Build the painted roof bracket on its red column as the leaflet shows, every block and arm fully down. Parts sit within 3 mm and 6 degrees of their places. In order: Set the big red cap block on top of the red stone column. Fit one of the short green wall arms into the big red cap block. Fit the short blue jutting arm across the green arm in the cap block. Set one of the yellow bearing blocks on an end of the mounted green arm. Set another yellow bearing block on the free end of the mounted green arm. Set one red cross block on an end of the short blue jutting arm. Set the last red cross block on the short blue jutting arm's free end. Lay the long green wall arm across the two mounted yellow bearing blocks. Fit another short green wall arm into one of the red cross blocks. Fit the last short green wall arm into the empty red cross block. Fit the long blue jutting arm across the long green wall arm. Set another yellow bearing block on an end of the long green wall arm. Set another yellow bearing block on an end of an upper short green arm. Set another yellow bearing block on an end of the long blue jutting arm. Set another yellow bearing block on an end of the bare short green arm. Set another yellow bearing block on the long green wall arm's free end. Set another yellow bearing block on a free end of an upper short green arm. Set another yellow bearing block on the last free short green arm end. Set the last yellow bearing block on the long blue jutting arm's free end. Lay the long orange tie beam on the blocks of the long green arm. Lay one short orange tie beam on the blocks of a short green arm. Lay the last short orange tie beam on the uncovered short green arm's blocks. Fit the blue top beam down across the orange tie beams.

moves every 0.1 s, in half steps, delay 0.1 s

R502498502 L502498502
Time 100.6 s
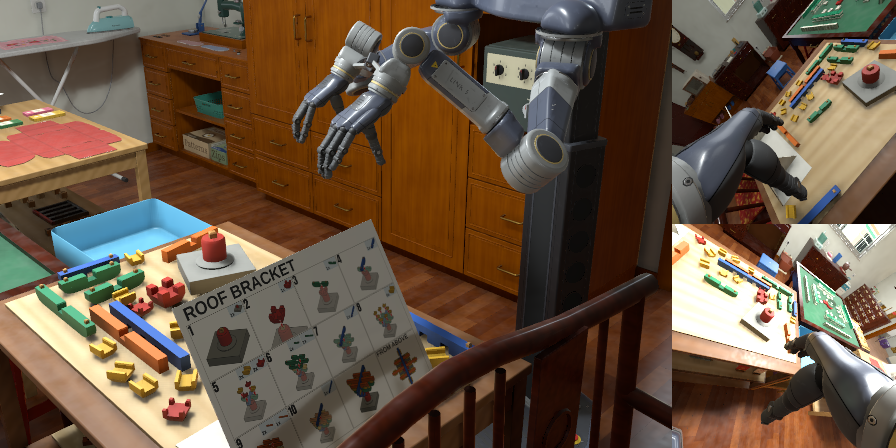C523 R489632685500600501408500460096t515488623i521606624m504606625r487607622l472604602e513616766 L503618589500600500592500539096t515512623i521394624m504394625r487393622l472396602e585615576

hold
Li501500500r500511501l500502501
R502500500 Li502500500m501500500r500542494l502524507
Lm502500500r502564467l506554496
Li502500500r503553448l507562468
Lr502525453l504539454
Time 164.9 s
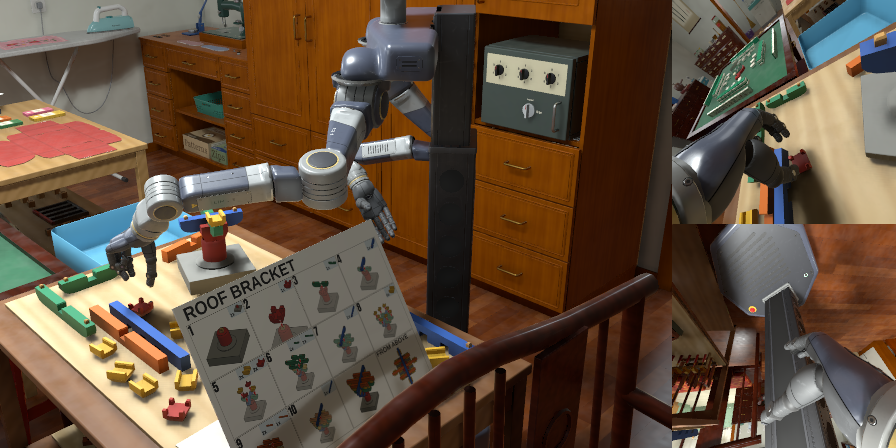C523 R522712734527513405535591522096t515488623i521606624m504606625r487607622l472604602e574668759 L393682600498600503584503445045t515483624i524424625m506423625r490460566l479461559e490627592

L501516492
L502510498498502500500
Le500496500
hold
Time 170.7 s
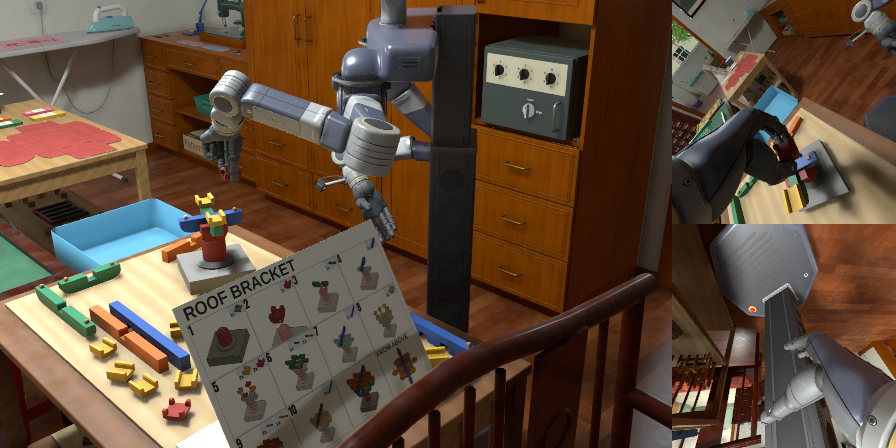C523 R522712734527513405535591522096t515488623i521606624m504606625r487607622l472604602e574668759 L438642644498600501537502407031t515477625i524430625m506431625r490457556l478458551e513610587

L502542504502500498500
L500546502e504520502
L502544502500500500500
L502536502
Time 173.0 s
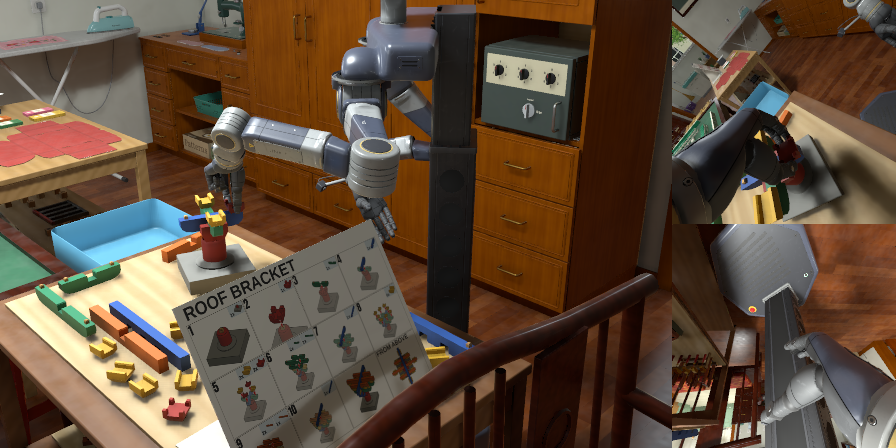C523 R522712734527513405535591522096t515488623i521606624m504606625r487607622l472604602e574668759 L439659645500600502535502406033t515478625i524430625m506430626r490457556l478458551e514620588

Lt500503500i500496500m500497500
Lt500504500i500495500m500496500
Lt500505500i500495500m500494500r500500503l500502504
Lt500503500i500497500m500496500r500501504l500501503
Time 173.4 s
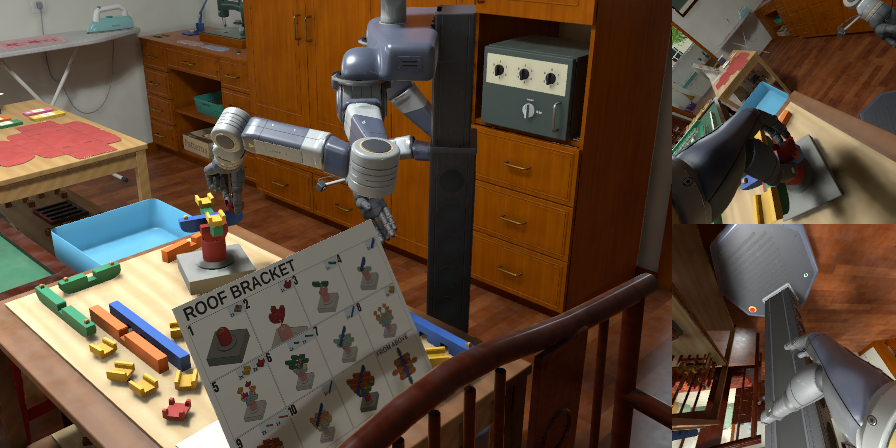C523 R522712734527513405535591522096t515488623i521606624m504606625r487607622l472604602e574668759 L438659645500600502535502406040t515481625i524425625m506427626r490457556l478458551e514620588

Lr500502507l501502506
Lr500501504l501501503
Lr500499504l500500502
L502492502r500500502l500500502
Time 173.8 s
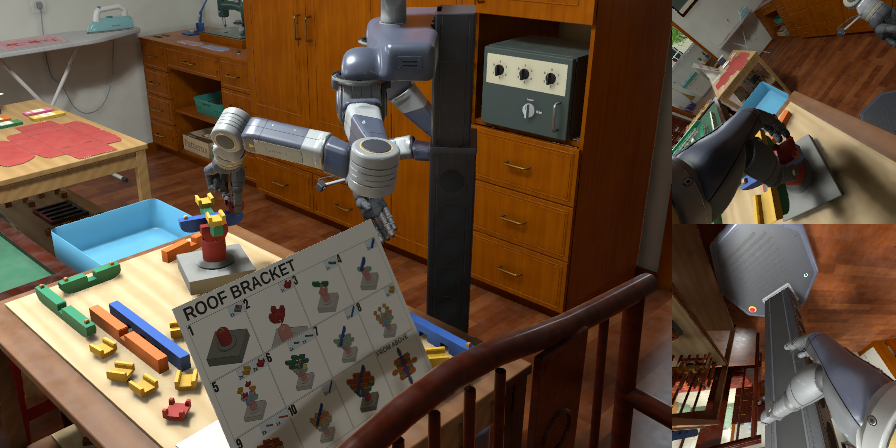C523 R522712734527513405535591522096t515488623i521606624m504606625r487607622l472604602e574668759 L439659645500600502535502406045t514484625i524423625m506423626r490459562l479461556e514620588

L502482500
L502470496500498500500r500501501e500480498
L499458490500494500500r500501501l500500502e508470495
L499442478500486500500r500501501
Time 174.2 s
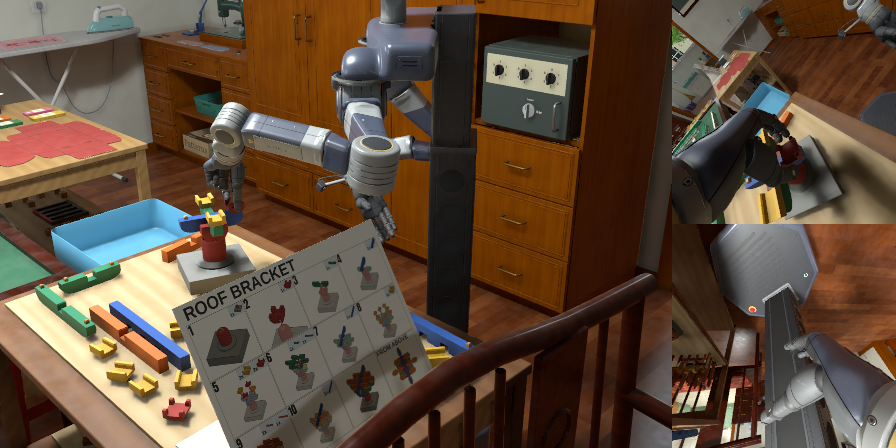C523 R522712734527513405535591522096t515488623i521606624m504606625r487607622l472604602e574668759 L439654644500600502536502407045t515484625i524423625m506423626r490459564l478461558e514615587

L500432464500478500500r500501501
L498432448500470500500r500500501l501500501
L496438434500462500500e540464501
L494452418500454500500e547476507
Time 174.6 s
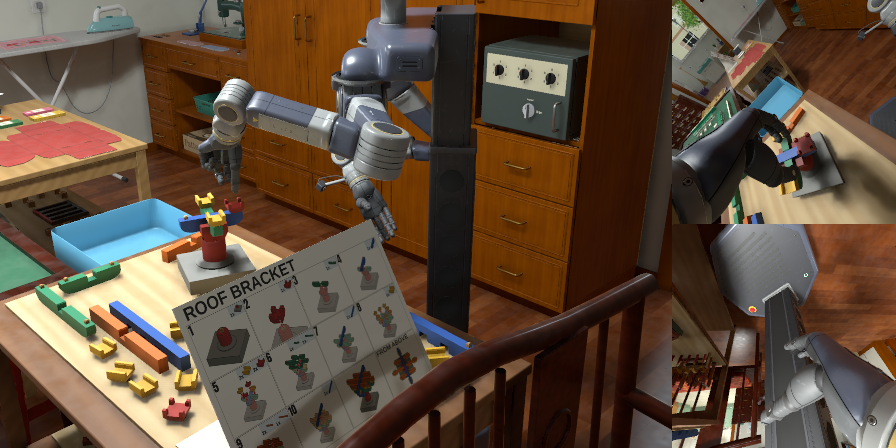C523 R522712734527513405535591522096t515488623i521606624m504606625r487607622l472604602e574668759 L438642636500600502550502413045t515484625i524423625m506423626r490460565l478461560e518611587

L494466404498446500500e528532506
L493480392498438500500e504586506
L490492382500432500500e495586508
L490498376500430500500e497566510
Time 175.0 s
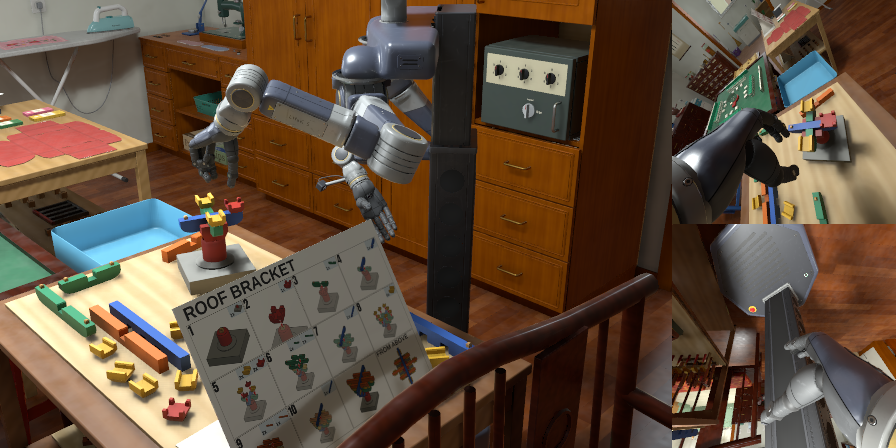C523 R522712734527513405535591522096t515488623i521606624m504606625r487607622l472604602e574668759 L436634612498600502584502445045t515484625i524423625m506423626r490460566l479461560e524621589

L490498376498430500500e497538508
L492504376498430500500e486536507
L490510376498428500500e468546508
L488526377498428500500e455560513
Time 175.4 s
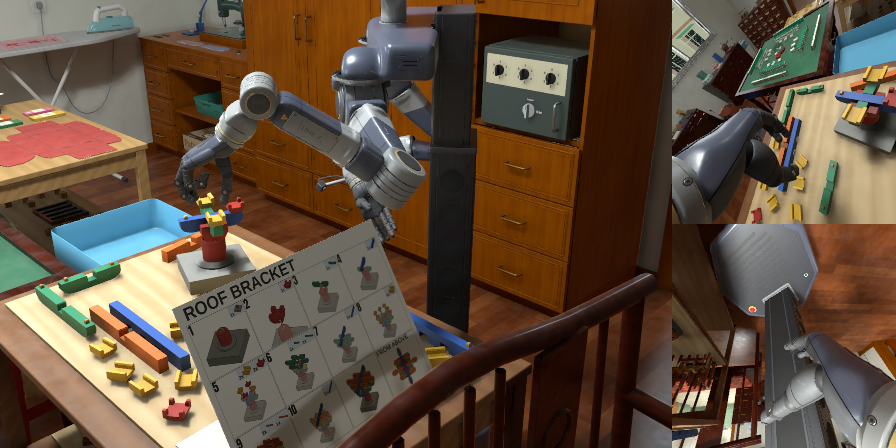C523 R522712734527513405535591522096t515488623i521606624m504606625r487607622l472604602e574667759 L434634584497600502600503496045t515484625i524423625m506423626r490460566l479461560e521630591

L487542375498428500500e443564518
L489558374498428498500e438566524
L490574376498430498500e451548521
L488584379496430498500e469526514
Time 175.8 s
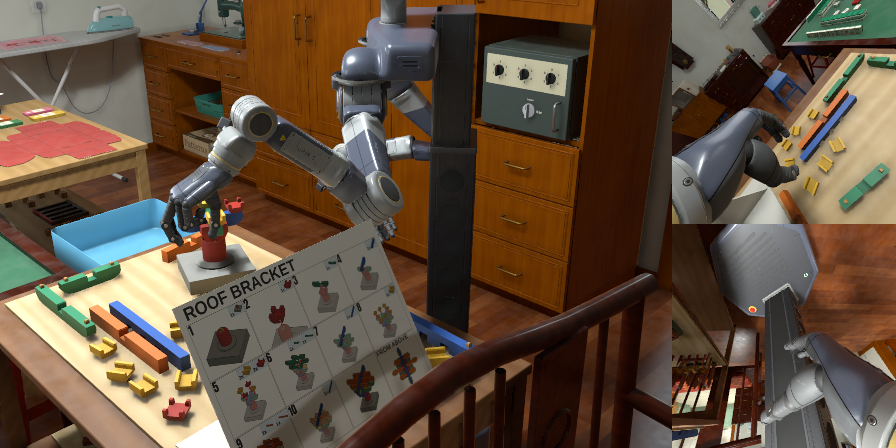C523 R522712734527513405535591522096t515488623i521606624m504606625r487607622l472604602e574668759 L432642560497600501591502542045t515484625i524423625m506423626r490460566l479461560e511640594

L490586378496430498500e468508506
L490586386496434498500e462500503
L489586399496440500500e456494501
L490584412496450500500
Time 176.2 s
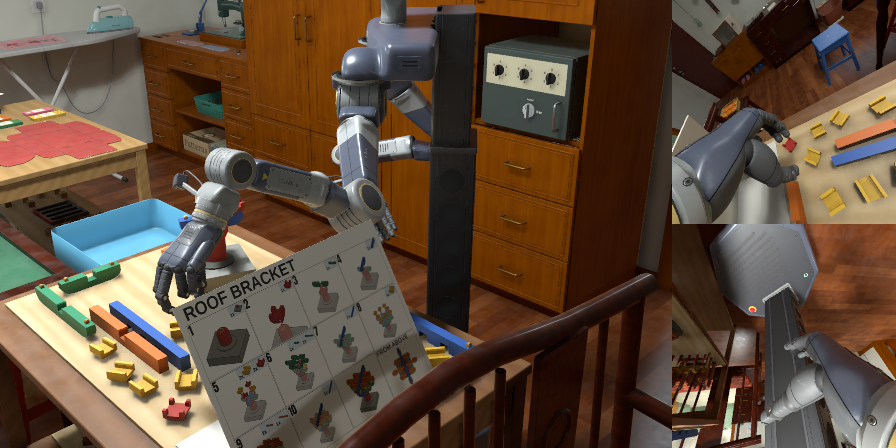C523 R522712734527513405535591522096t515488623i521606624m504606625r487607622l472604602e574668759 L429664530499600500553501585045t515484625i524423625m506423626r490460566l479461560e501642595

L493580424496458498500
L494570440496466498500
L493554454496472500500
L494536470496482500500
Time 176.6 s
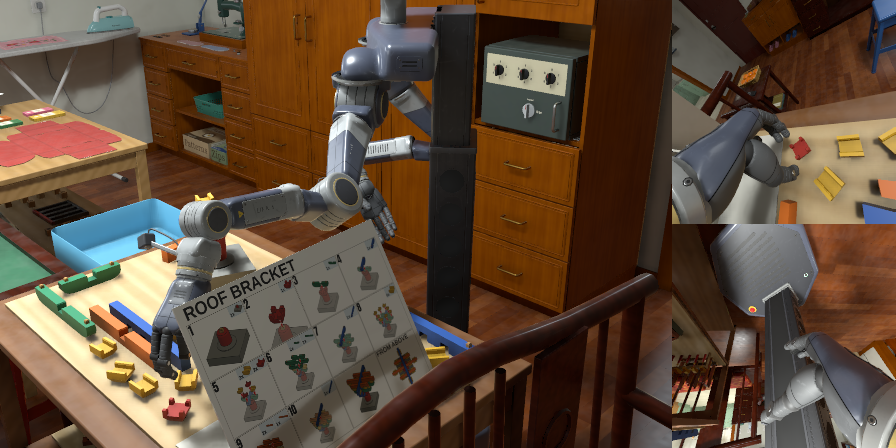C523 R522712734527513405535591522096t515488623i521606624m504606625r487607622l472604602e574668759 L428680515499600499525501597045t515484625i524423625m506423626r490460566l479461560e490637596

L497520484496490500500
L500510494
L500502500498498500500
hold
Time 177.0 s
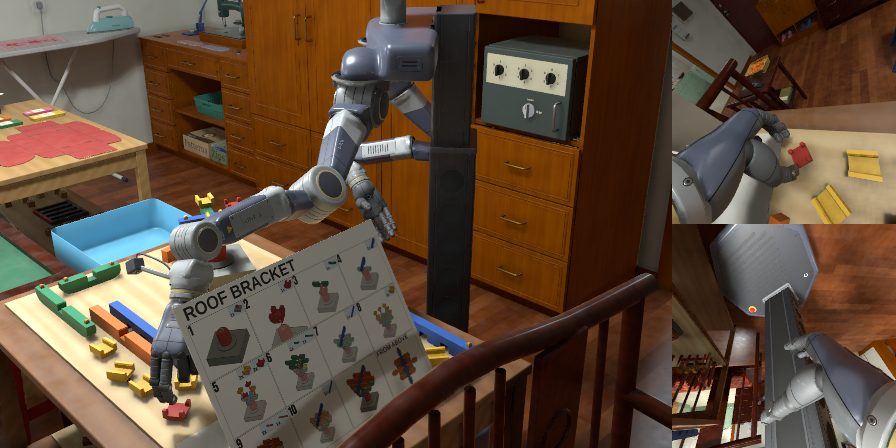C523 R522712734527513405535591522096t515488623i521606624m504606625r487607622l472604602e574668759 L428685511499600498518502598045t515484625i524423625m506423626r490460566l479461560e486636596

hold
L500506502
L500516502
L500526502
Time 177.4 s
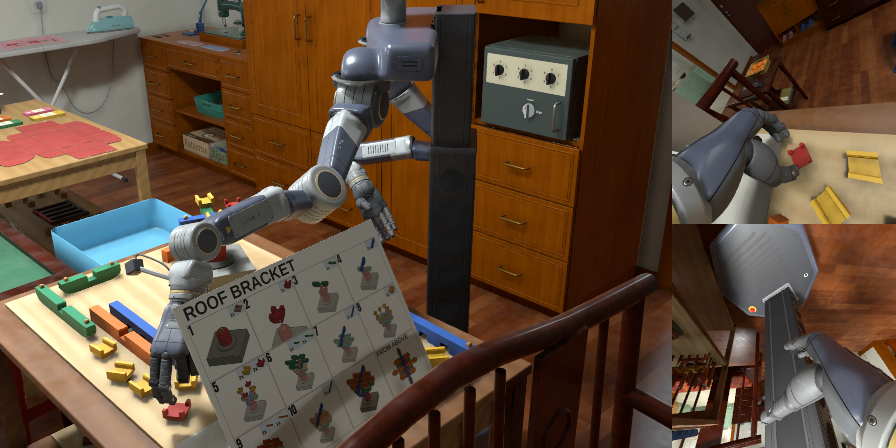C523 R522712734527513405535591522096t515488623i521606624m504606625r487607622l472604602e574668759 L427686511499600498518502598045t515484625i524423625m506423626r490460566l479461560e486636597

L500532502
L502532502
L504526502
L502520502
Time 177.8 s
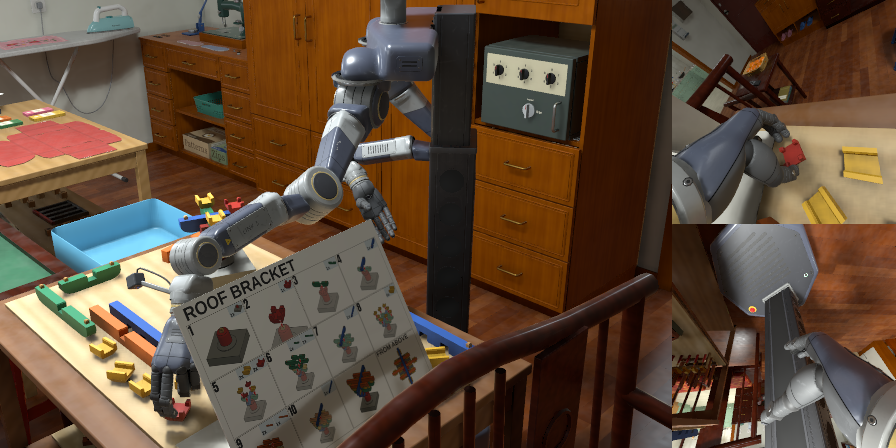C523 R522712734527513405535591522096t515488623i521606624m504606625r487607622l472604602e574668759 L427693511499600498518502598045t515484625i524423625m506423626r490460566l479461560e484637598

L502514504
L500506502
L502502502
hold
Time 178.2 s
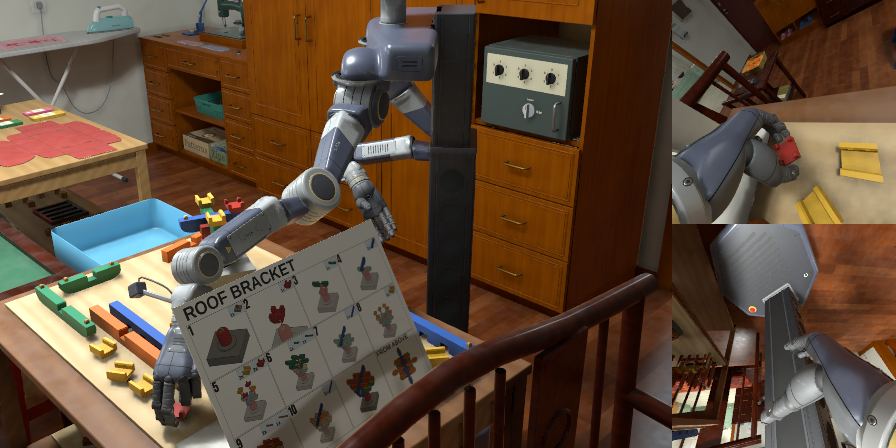C523 R522712734527513405535591522096t515488623i521606624m504606625r487607622l472604602e574668759 L427696511499600498518502598045t515484625i524423625m506423626r490460566l479461560e483637598

hold
hold
Lt500495500i500504500m500505500
L502498502t500494500i500505500m500506500
Lt500494500i500505500
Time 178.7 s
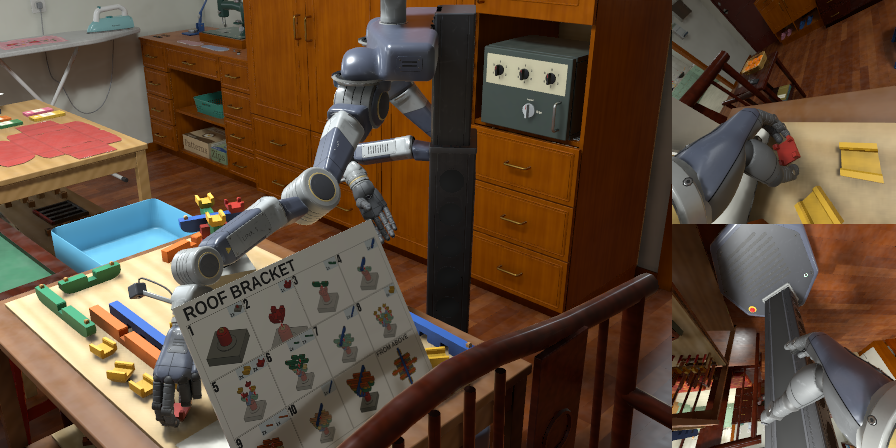C523 R522712734527513405535591522096t515488623i521606624m504606625r487607622l472604602e574668759 L427696511499600498518502598039t515480625i524426625m506427626r490460566l479461560e483637598

Lt500494500i500505500m500506500
Lt500495500i500505500m500506500
Lt500500499i500502500m500501499
Lt501493498m500503498l500500499
Lt501487497i499503499m500504498r500500497l500500497
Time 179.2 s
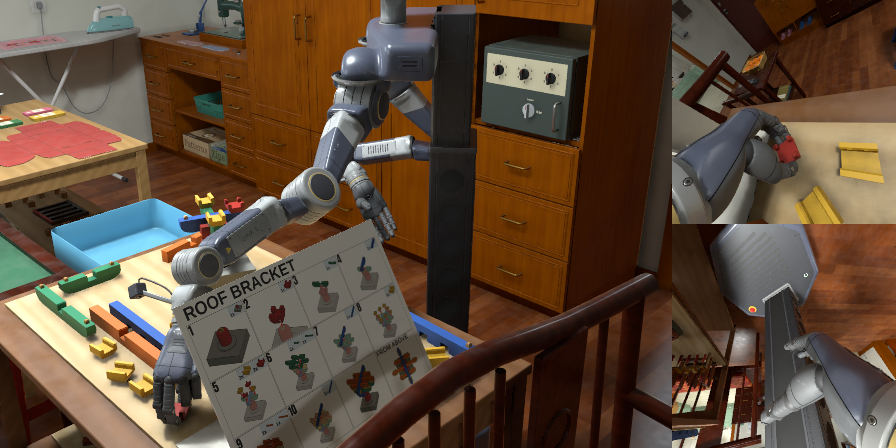C523 R522712734527513405535591522096t515488623i521606624m504606625r487607622l472604602e574668759 L427696511499600498518502598034t515479625i524430626m506430626r490460566l479461560e483637598

L502496502t502483496i499506498m500507498
L501490508500502500500
L501480516500504500500t501485497m500508498r500500497l501500498
L500466530500506500500i500507499l501499498
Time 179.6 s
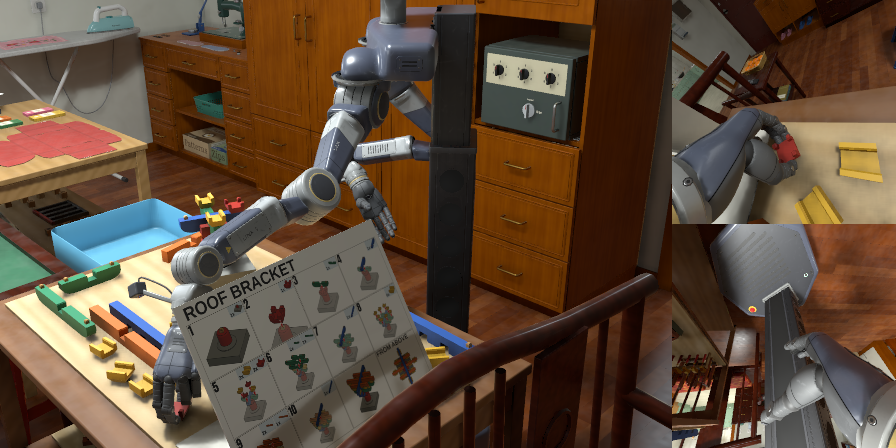C523 R522712734527513405535591522096t515488623i521606624m504606625r487607622l472604602e574668759 L427695512499600498519502598031t515476624i523430625m506430625r490460563l479461557e486639598

L497448542500510500500t500486497r500500497l501499498
L496432558500514500500r500500497l500500498e548524499
L495420575500518500500e546520499
L492416591502520500500t501486497m499508497r499499497l500500498e538518501
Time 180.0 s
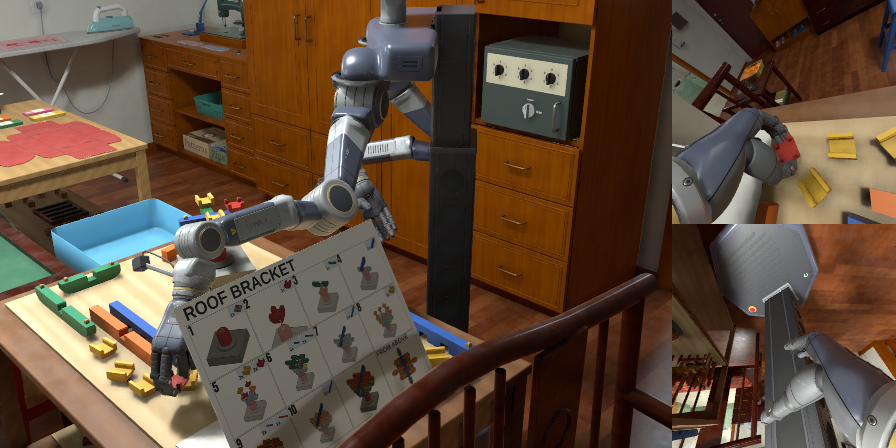C523 R522712734527513405535591522096t515488623i521606624m504606625r487607622l472604602e574667759 L426683522499600497527503596031t515476624i524430625m507430626r491460560l479460554e496645598

L489412603502524500500e528514502
L488412615502528500500e520510503
L486416625502530498500r500499498l500499498e512506501
L487428631502532498500e504502500
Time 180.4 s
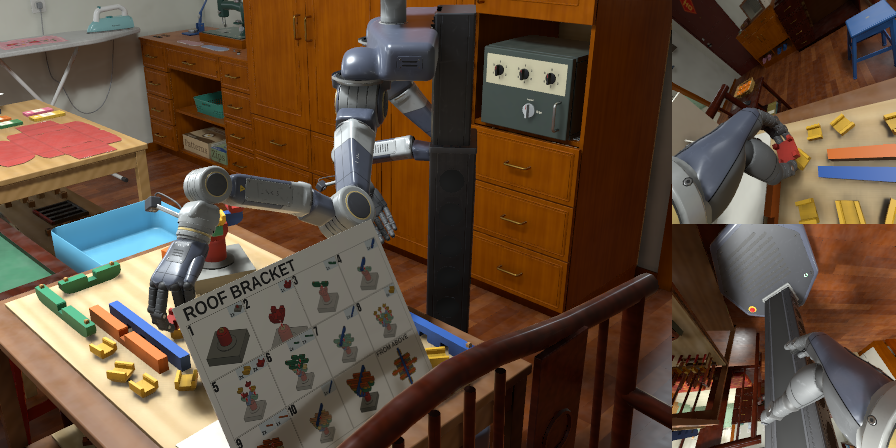C523 R522712734527513405535591522096t515488623i521606624m504606625r487607622l472604602e574668759 L423664545498600497544503590031t515476624i524430625m506430625r490459558l479460553e501648599

L487438631502532500500e496502502
L487456629502530500500r500498499l500499499e490504505
L485472629502530498500e486508507
L485486631502532498500e483512511
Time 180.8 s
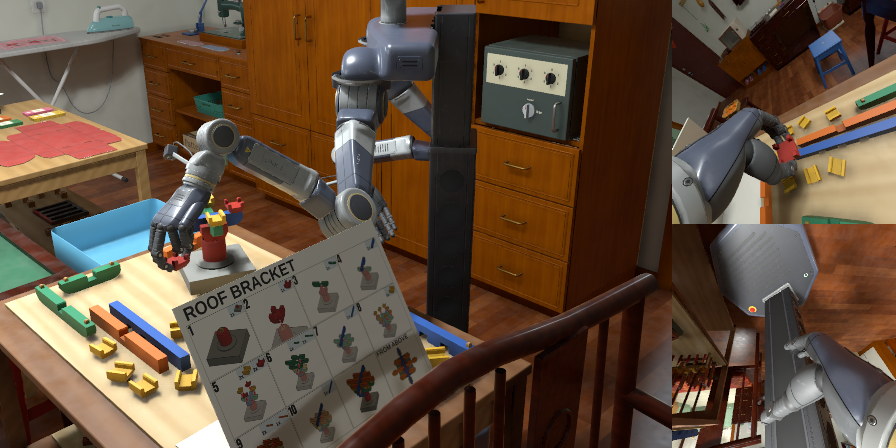C523 R522712734527513405535591522096t515488623i521606624m504606625r487607622l472604602e574668759 L421654570498600497561504579031t515476624i524430625m506430625r490458556l478459551e501649600

L485494631502532500500e481514513
L485500631502532500500e477512514
L487500629502530498500e471508514
L488498623502528498500e465506514
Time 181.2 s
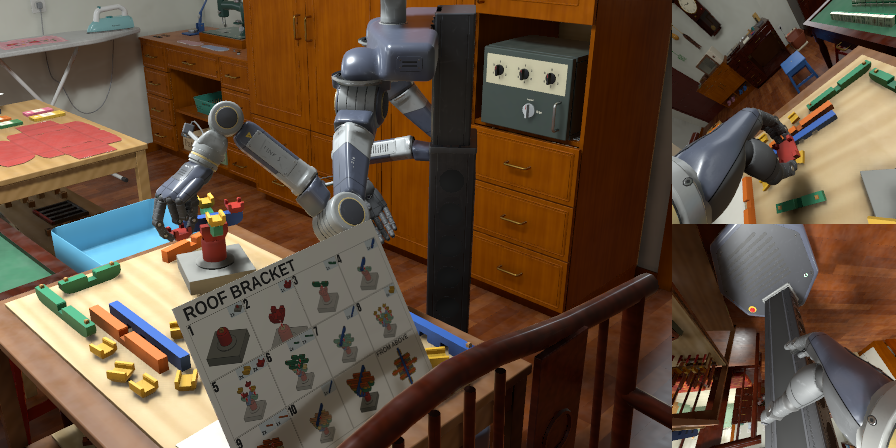C523 R522712734527513405535591522096t515488623i521606624m504606625r487607622l472604602e574668759 L417652601498600498580503560031t515476624i524430625m506430625r490457555l478458551e495653603

L488498613502526500500e465504514
L491500597502524500500e467502512
L493498581502520500500e469500510
L494498567500516500500e473498510
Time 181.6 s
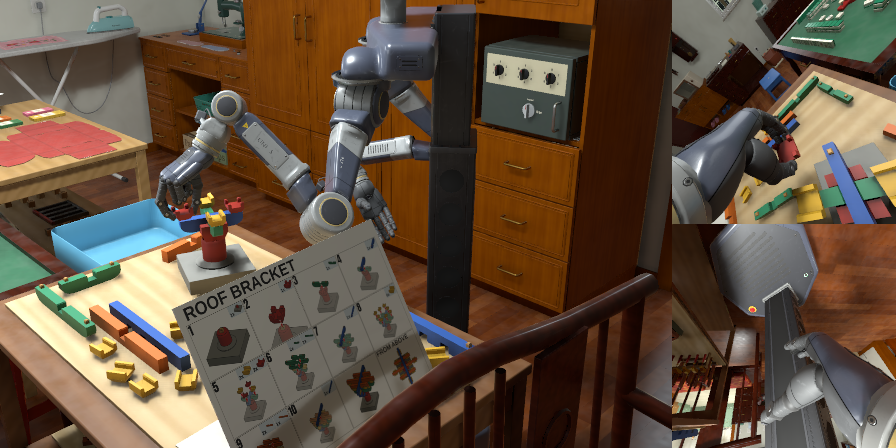C523 R522712734527513405535591522096t515488623i521606624m504606625r487607622l472604602e574668759 L414652624498600499590502544031t515476624i524430625m506430625r490457555l478458551e488653606

L496498552500512500500e478496507
L498498536500508500500
L499498522502506500500
L501502510
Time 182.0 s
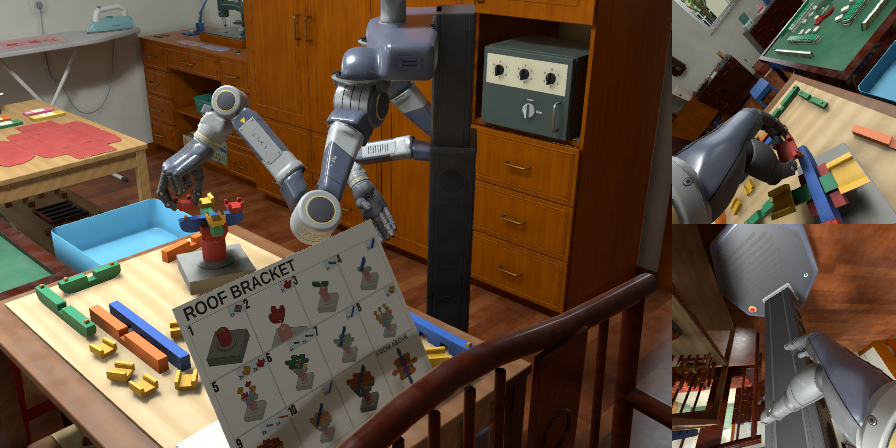C523 R522712734527513405535591522096t515488623i521606624m504606625r487607622l472604602e574667759 L413652634498600499593502537031t515476624i524430625m506430625r490457555l478458551e485652607

L502506502
L502508500
L502508502
L502508502
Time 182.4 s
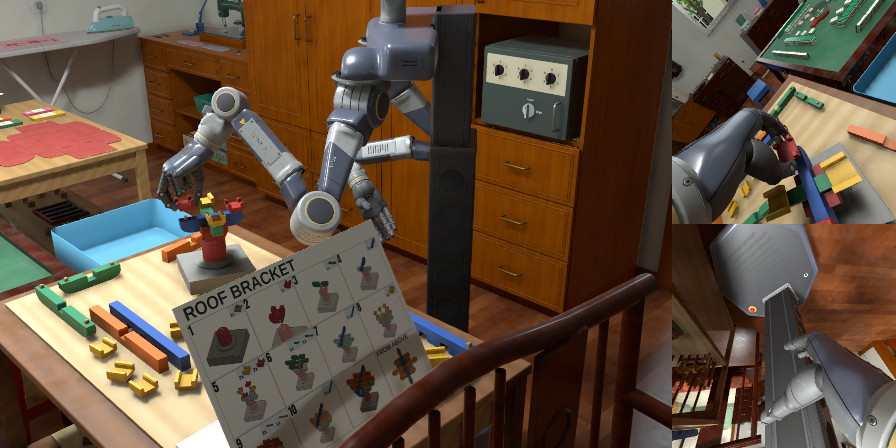C523 R522712734527513405535591522096t515488623i521606624m504606625r487607622l472604602e574667759 L413654635498600500593502536031t515476624i524430625m506430625r490457555l478458551e485654608

L502506502
hold
hold
hold
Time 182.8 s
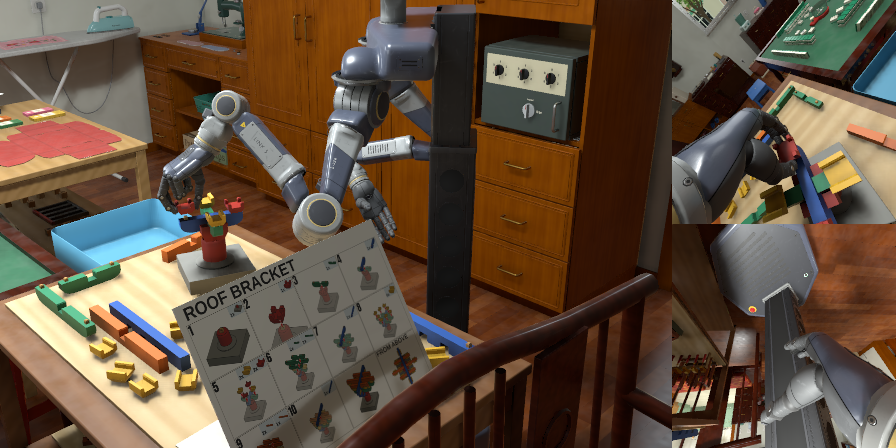C523 R522712734527513405535591522096t515488623i521606624m504606625r487607622l472604602e574667759 L413655635498600500593502536031t515476624i524430625m506430625r490457555l478458551e486655608

L502502500502500504500
L502504500504502506500
L504508500
L502512500
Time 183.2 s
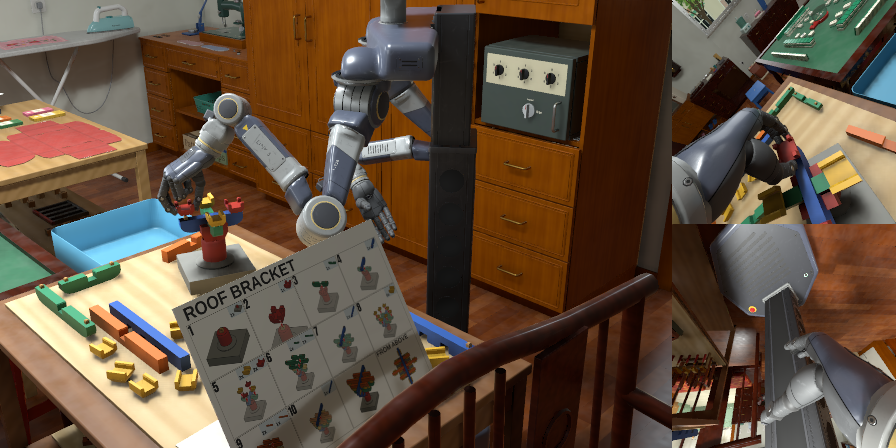C523 R522712734527513405535591522096t515488623i521606624m504606625r487607622l472604602e574667759 L413656635496600502593503535031t515476624i524430625m506430625r490457555l478458551e488657609

L502512500i498507498m500507498
L502510500
L502506502
L502502502
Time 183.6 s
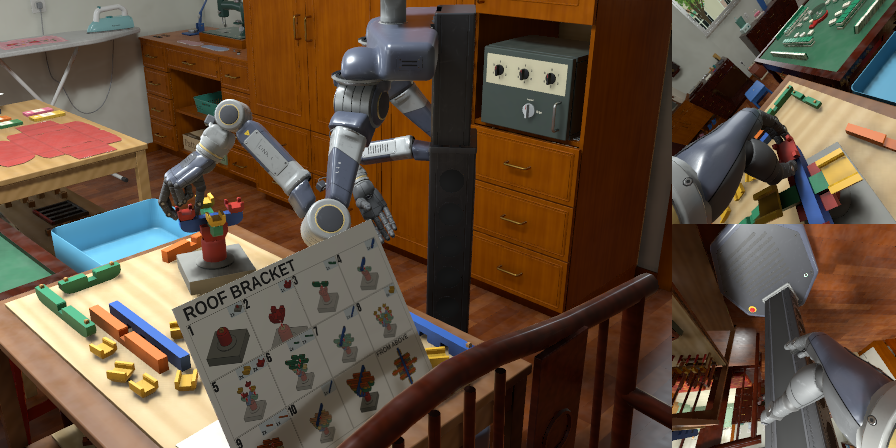C523 R522712734527513405535591522096t515488623i521606624m504606625r487607622l472604602e574667759 L413659635496600502594503535031t515476624i523430625m506430625r490457555l478458551e490658610

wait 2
Lt501489498i500505499m500505499
Lt500496500i500502500m500502500
Lt500501500i500499500m500499500
Lt500502500i500498500m500498500
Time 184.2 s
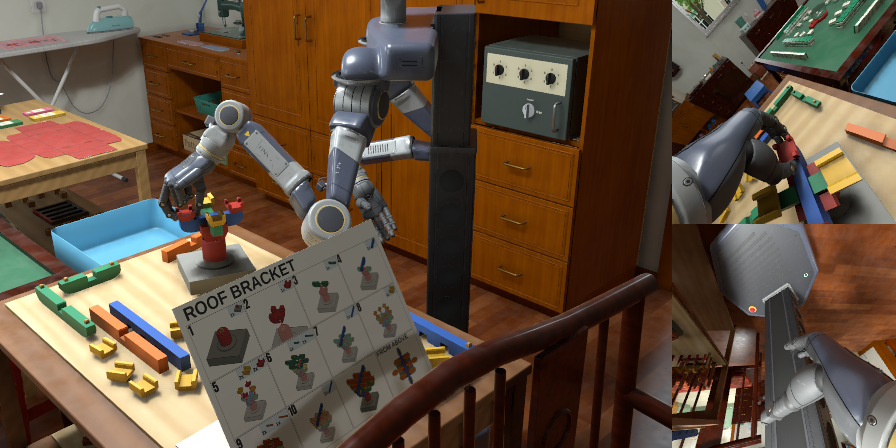C523 R522712734527513405535591522096t515488623i521606624m504606625r487607622l472604602e574667759 L413659635496600502593503535033t515477625i523430625m506430626r490457555l478458551e490659610

Lt500503500i500497500m500497500
Lt500504500i500496500m500496500
Lt500505500i500495500m500495500r500502504l500502504
L502500502t500503500i500497500r500501503l500501503
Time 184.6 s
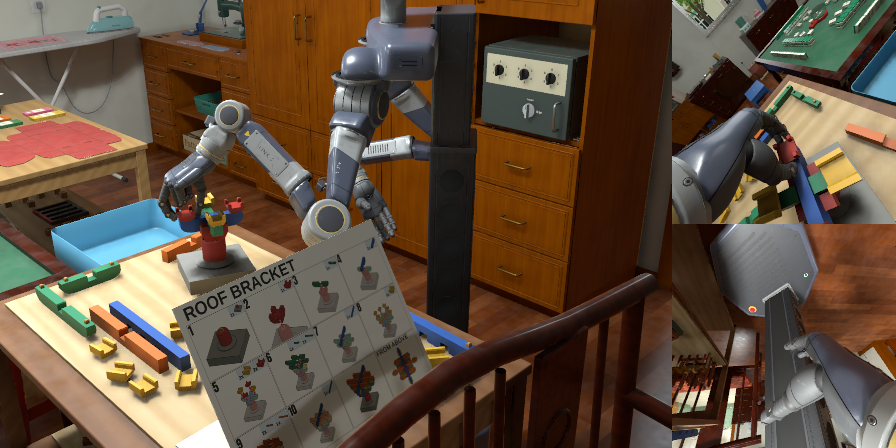C523 R522712734527513405535591522096t515488623i521606624m504606625r487607622l472604602e574667759 L413659635496600502593503535040t515481625i523426625m506426626r490457555l478458551e490659610

Lr500502507l501502506
Lr500501504l500500503
L502496500l500500503
L502492500r500500502l500500502
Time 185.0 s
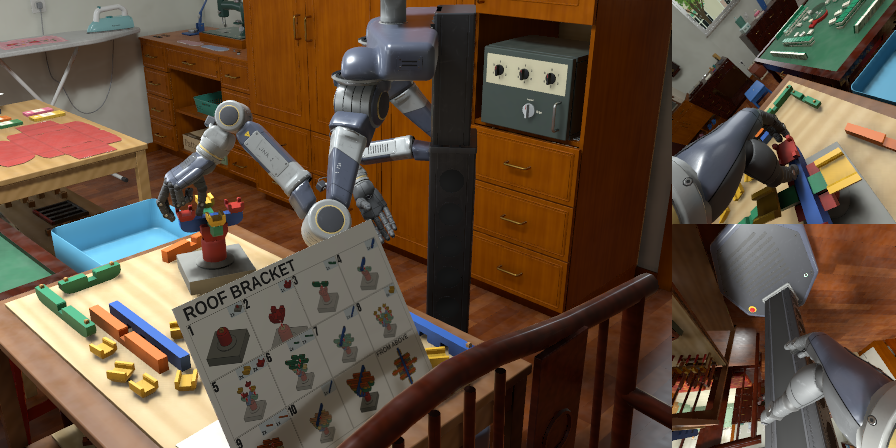C523 R522712734527513405535591522096t515488623i521606624m504606625r487607622l472604602e574667759 L413659635496600502593503535045t514483625i523424625m506423626r490459562l478460556e490659610

L502486502r500500502
L502472502
L502460502r500500502l501500501
L498452496
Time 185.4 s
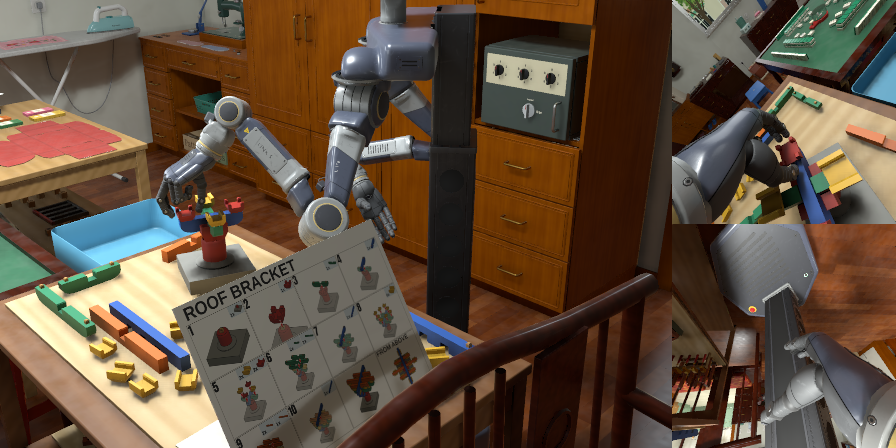C523 R522712734527513405535591522096t515488623i521606624m504606625r487607622l472604602e574667759 L413655635496600502593503535045t515483625i523424625m506423626r490459564l478460558e486655609

L491450493502498500500r500500502e471460482
L481458485504496502500l500501501
L470470474506494502500
L455484463508490501500
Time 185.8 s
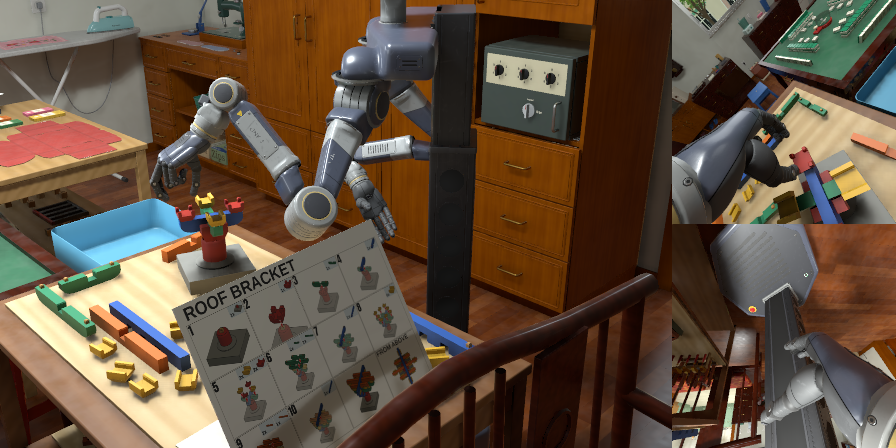C523 R522712734527513405535591522096t515488623i521606624m504606625r487607622l472604602e574667759 L409645632495600504593503537045t515483625i523424625m506423626r490459566l479461559e481648606

L443496452508488503500
L432512442510486505500
L421528433513484507500e492500505
L411546424515480507500e490502507
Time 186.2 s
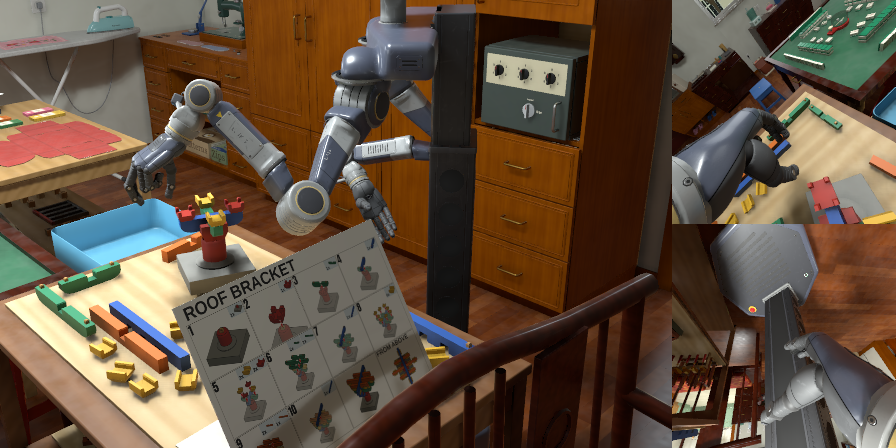C523 R522712734527513405535591522096t515488623i521606624m504606625r487607622l472604602e574667759 L395646621493599511589501546045t515483625i523424625m506423626r490459566l479461560e478647606

L404562418515480509500e483504513
L409576422513480509500e479508517
L415584428511480509500e477506520
L426584437509484509500e477504520
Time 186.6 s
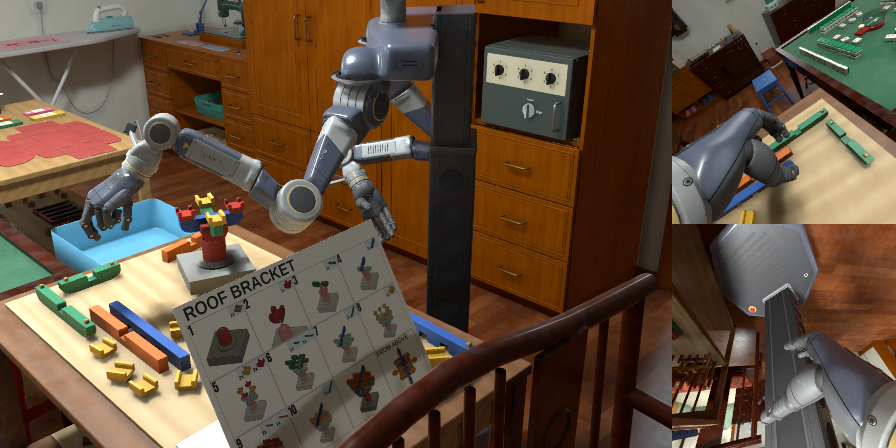C523 R522712734527513405535591522096t515488623i521606624m504606625r487607622l472604602e574668759 L375661604486597521581499559045t515483625i523424625m506423626r490459566l479461560e473647610

L438580446507486510500e475500520
L453572457505488508500
L464558468503490508500
L475540480502494506500
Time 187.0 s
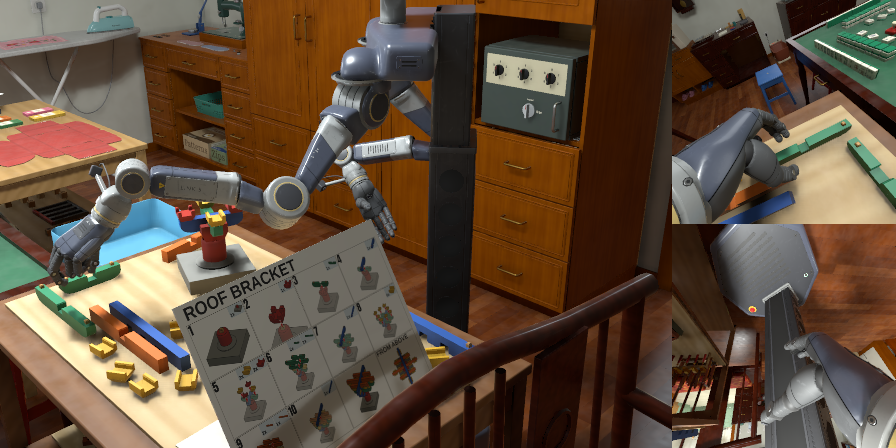C523 R522712734527513405535591522096t515488623i521606624m504606625r487607622l472604602e574667759 L361678593479595525575499566045t515483625i523424625m506423626r490459566l479461560e467646614

L487522489500496504500
L496508496
hold
hold
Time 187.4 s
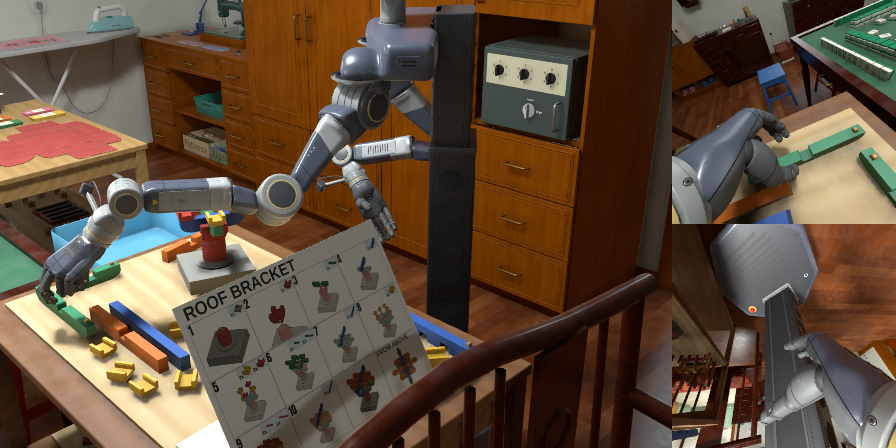C523 R522712734527513405535591522096t515488623i521606624m504606625r487607622l472604602e574667759 L358682591477594525574500568045t515483625i523424625m506423626r490459566l479461560e466645615

hold
L502508500t500494499i501505500m500506499
L502518500
L502526502t500495500m500506500
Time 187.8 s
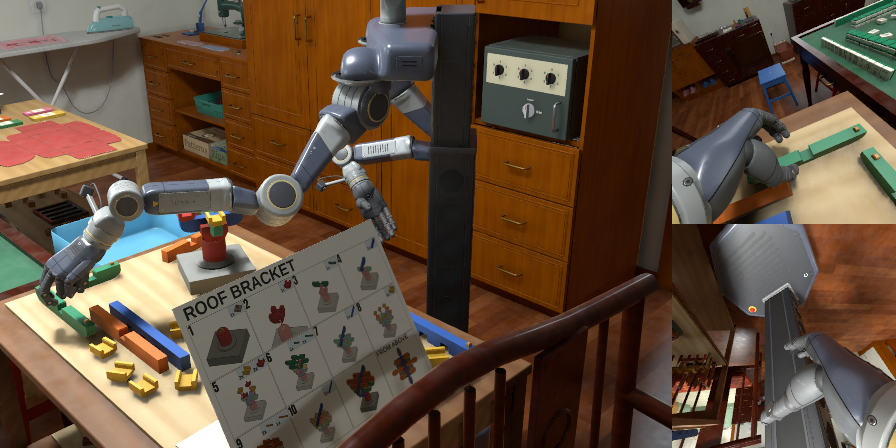C523 R522712734527513405535591522096t515488623i521606624m504606625r487607622l472604602e574667759 L358684591477594525574500568037t515479624i524427625m506427625r490459566l479461560e466646615

L502530502t500497500i500504500m500504500
L502530502500498500500t500501500i499500500m500499500
L502526502t501496499i499503499m500502499r500500499
L502520502500500500500t500498500i500501500m500501500r500501500
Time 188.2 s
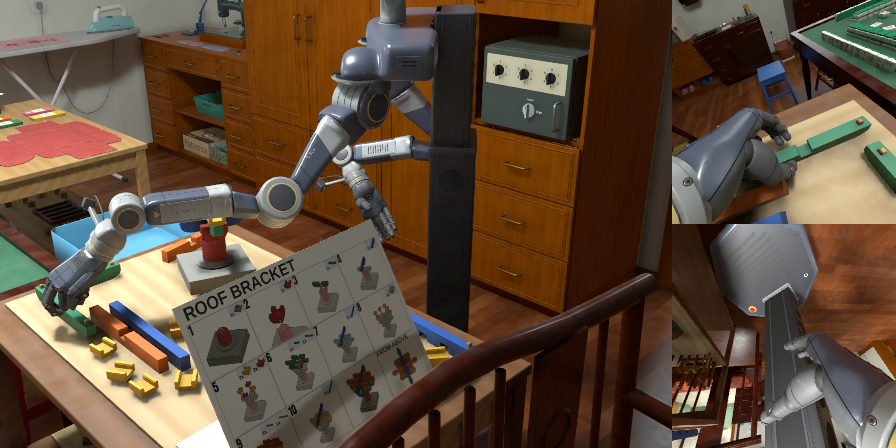C523 R522712734527513405535591522096t515488623i521606624m504606625r487607622l472604602e574667759 L358691591477594525573500568033t515477624i523430625m506429625r490459566l479461560e466648617

L502514502t501496500i500502500m500503500
L502508502t501493499i500504500m500504499r500500498l500500498
Lt500501500i500499500m500499500r499500500l501500500
L502498500i500499500m500499500
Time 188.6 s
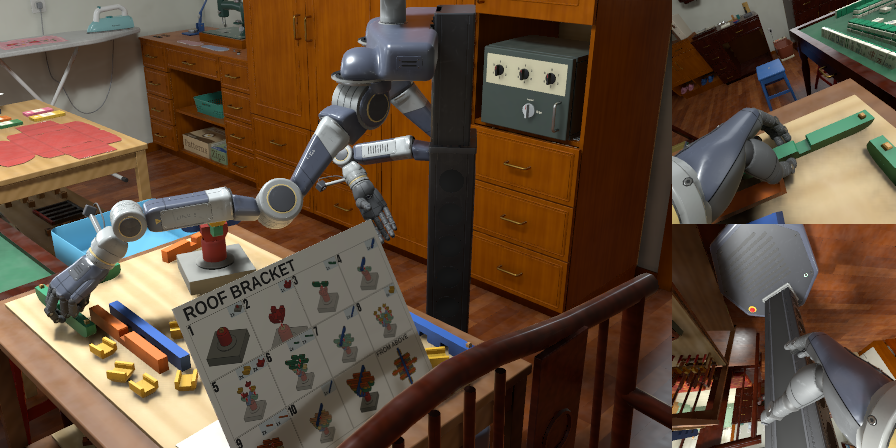C523 R522712734527513405535591522096t515488623i521606624m504606625r487607622l472604602e574667759 L358694591477594525573500568023t516471623i523433625m506433624r490460565l479461558e466648617

Lt499504501m500498501r500500501l500500501
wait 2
Lt500496500i500503500m500504500
Lt500494500i500504500m500505500
Lm500505500
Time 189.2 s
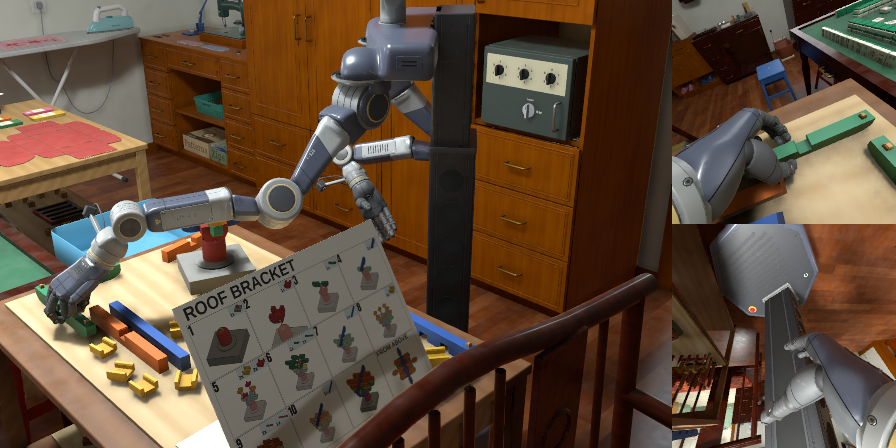C523 R522712734527513405535591522096t515488623i521606624m504606625r487607622l472604602e574667759 L358694591477594525573500568026t515474624i523432625m506433625r490460566l478461559e466648617

Lt500495500i500504500m500505500
Lt500496500i500504500m500505500
Lt500501500i500504500m500505500
Li500504500m500500499
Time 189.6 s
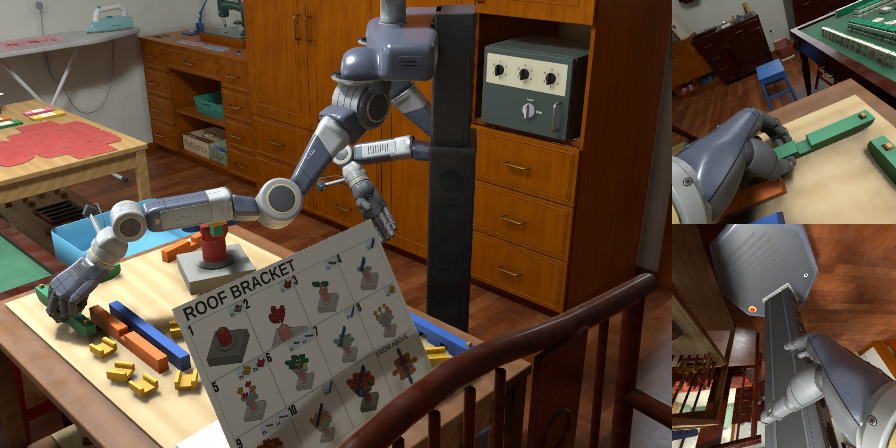C523 R522712734527513405535591522096t515488623i521606624m504606625r487607622l472604602e574667759 L358694591477594525573500568018t515470625i523437625m506438626r490460566l478461559e465648617

Lt501493498i500501499m500503498
Lt502482495i499504498m500506497r500499498l501499498
Lt503473491i499508497m499511496r500500497
L502496502t502474490i498511496m499513495l501500497
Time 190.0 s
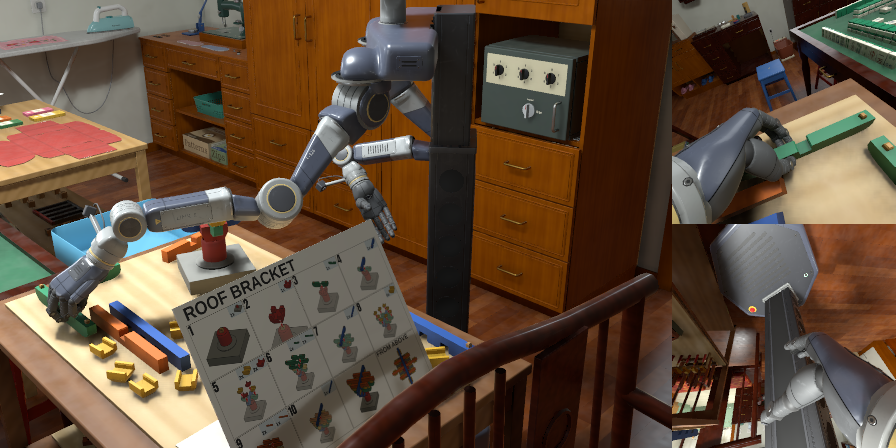C523 R522712734527513405535591522096t515488623i521606624m504606625r487607622l472604602e574667759 L358694591477594525573500568016t515468624i523438625m507438625r490459565l479461558e466648617

L502488502r500500497l500500498
L502476502t502476491i498512496r500500497l500500498
L508456505r500500497l500500498
L517438511500502500500r500500497l501499498
